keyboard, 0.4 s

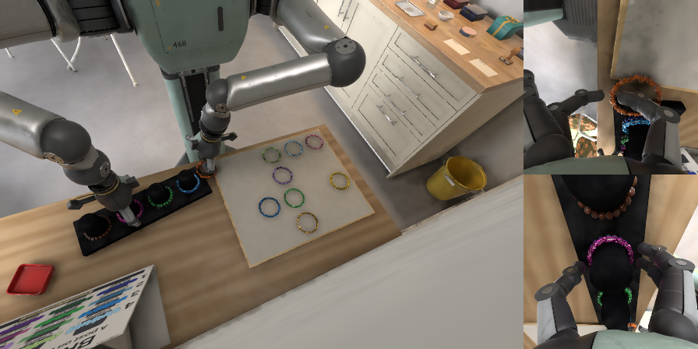R -314 668 255, -2 100 2, -54 -2 84, 78, tips 0 -48 145, 23 47 147, 0 47 146, -23 97 134. L -135 696 440, -25 97 -1, 43 11 -90, 16, tips 0 18 129, 23 -102 129, 0 -16 131, -23 -103 129. Base. Camera 713, 8 86 50, 100 -9 0

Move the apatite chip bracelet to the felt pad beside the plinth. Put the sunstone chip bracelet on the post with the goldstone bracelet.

R> d18 r23 w14 j1 ring 0 1 -1 L> d42 r17 s21 i1 e9 l2 x1
